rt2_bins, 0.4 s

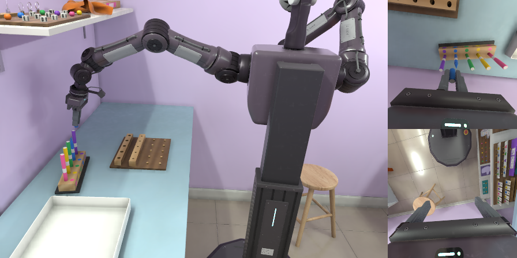R 375 -4 243, 0 0 -100, 0 100 0, 110. L -26 830 216, -3 19 -98, -99 -16 0, 14. Base. Camera -1087 207 730, 90 11 -42, 14 -99 5

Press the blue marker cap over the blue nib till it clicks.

0 128 128 128 128 128 128 0 115 142 107 129 127 135 254 128 128 128
